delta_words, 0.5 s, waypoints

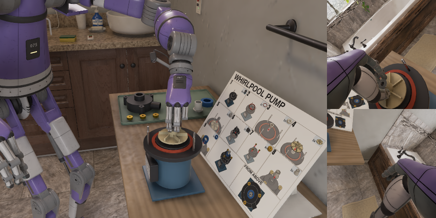R -324 374 479, 0 100 0, 85 0 -53, 96, tips 15 -12 123, 21 106 124, 4 106 125, -13 107 122. L 31 400 694, 1 100 1, 8 -1 100, 20, tips 17 -29 124, 24 -65 125, 5 -64 124, -10 -42 56. Base. Camera 596, 0 45 89, 100 -1 0

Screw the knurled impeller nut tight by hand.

R right 0 L left 1 up 1 ccw 48 open 2t500501500i500500500m500499500r500500501 B500500500
